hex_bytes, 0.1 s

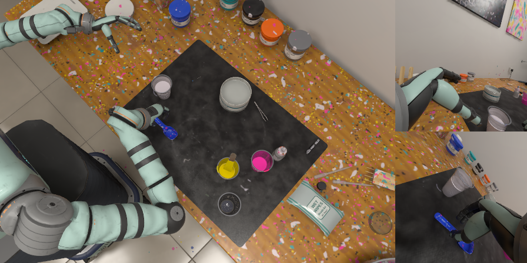R -139 1007 359, 6 100 -6, 70 0 71, 26, tips 12 20 104, 18 59 106, 3 59 105. L -227 873 583, 69 45 -56, -71 27 -65, 81, tips 13 10 103, 18 -89 104, 3 -89 105. Camera 1808, -1 95 30, 100 1 0

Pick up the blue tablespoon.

80480184E800800800ACE800800800800800800800800800800800800800800800000800800800800800800800800800
